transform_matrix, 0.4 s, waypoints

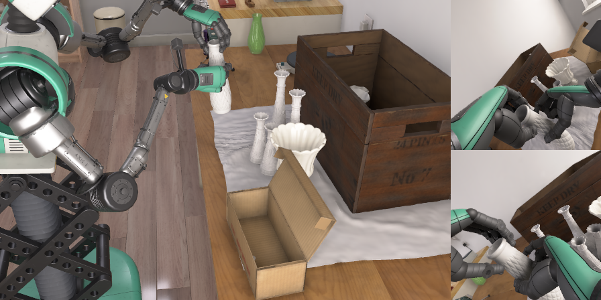R 543 124 258, 33 91 -25, 94 -34 -1, 25, tips 17 18 124, 23 73 126, 6 44 72, -10 40 64, -21 39 57. L 537 127 318, 27 -8 -96, -78 56 -27, 31, tips 17 -22 124, 21 -68 125, 3 -68 124, -12 -63 122, -28 -65 109. Camera 274 -1199 858, 18 81 -55, 98 -22 0
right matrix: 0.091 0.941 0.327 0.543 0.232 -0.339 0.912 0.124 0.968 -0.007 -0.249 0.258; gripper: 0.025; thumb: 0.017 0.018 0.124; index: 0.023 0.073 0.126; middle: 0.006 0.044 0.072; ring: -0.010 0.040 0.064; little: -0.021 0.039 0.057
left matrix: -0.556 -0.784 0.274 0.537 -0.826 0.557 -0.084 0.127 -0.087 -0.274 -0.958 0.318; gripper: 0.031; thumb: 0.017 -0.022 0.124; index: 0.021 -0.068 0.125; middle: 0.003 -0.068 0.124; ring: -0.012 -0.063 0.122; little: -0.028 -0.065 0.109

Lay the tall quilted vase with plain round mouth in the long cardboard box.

right matrix: 0.085 0.942 0.326 0.541 0.231 -0.337 0.913 0.125 0.969 -0.002 -0.246 0.260; gripper: 0.010; thumb: 0.020 0.061 0.108; index: 0.022 0.028 0.104; middle: 0.006 0.044 0.067; ring: -0.010 0.040 0.059; little: -0.021 0.039 0.054
left matrix: -0.556 -0.784 0.275 0.538 -0.827 0.556 -0.083 0.127 -0.088 -0.274 -0.958 0.316; gripper: 0.033; thumb: 0.016 -0.021 0.124; index: 0.021 -0.069 0.125; middle: 0.004 -0.071 0.125; ring: -0.012 -0.064 0.122; little: -0.028 -0.066 0.109
